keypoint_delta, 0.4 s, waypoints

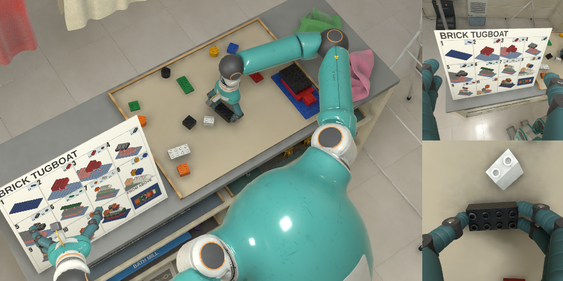R 129 1684 1036, -1 100 0, -70 0 71, 57, tips 0 -37 145, 12 37 146, -12 37 146. L -254 1341 518, -22 58 78, 93 -11 35, 126, tips 0 75 145, 12 -74 147, -12 -74 147. Base. Camera 1720, 4 87 48, 100 -5 0

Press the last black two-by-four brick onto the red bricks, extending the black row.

R552459513502500525500500476t500531491i500475495m500475495 L500500500499501500500501498 B500500500
